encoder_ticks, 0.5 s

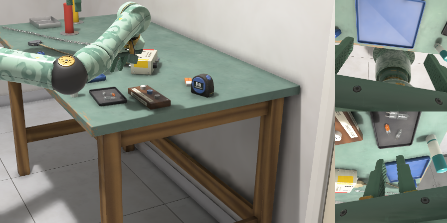R joints 97 38 -62 84 -108 108 -88, 595 -138 108, -9 56 -82, -99 -17 -1, 18. L joints 144 29 -100 86 164 -124 101, 541 146 249, 0 0 -100, 0 -100 0, 110. Torso joints 155. Camera 146 -1588 581, 36 85 -38, 92 -39 1
3147,2485,1341,3007,820,3278,1046,18,3687,2380,909,3031,3913,635,3192,110,155

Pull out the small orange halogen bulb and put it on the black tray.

3178,2488,1337,2991,828,3308,1029,18,3687,2380,909,3031,3914,635,3192,110,155
